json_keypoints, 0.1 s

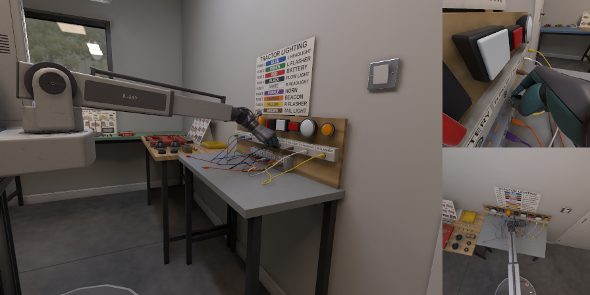R 925 -62 903, 62 -10 -77, -16 -99 0, 0, tips 13 42 121, 16 63 122, 7 33 70, -8 29 64, -17 31 56. Base. Camera 88 -805 1074, 56 81 -17, 83 -56 2
{"arm": {"points": [850.4, -49.8, 996.2, 926.9, -52.4, 903.1, 923.7, -72.1, 903.2], "thumb": [12.6, 42.2, 120.9], "index": [16.1, 62.7, 122.4], "middle": [6.6, 32.6, 69.8], "ring": [-8.0, 28.6, 63.8], "little": [-17.1, 30.8, 56.1]}, "base": [0.0, 0.0, 0.000]}

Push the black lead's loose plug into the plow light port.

{"arm": {"points": [845.3, -49.2, 996.1, 921.7, -51.8, 903.1, 918.5, -71.5, 903.1], "thumb": [16.6, 52.5, 117.8], "index": [17.7, 50.7, 119.4], "middle": [6.7, 32.5, 69.3], "ring": [-7.8, 28.8, 62.8], "little": [-16.7, 31.2, 56.9]}, "base": [-0.1, 0.0, 0.000]}
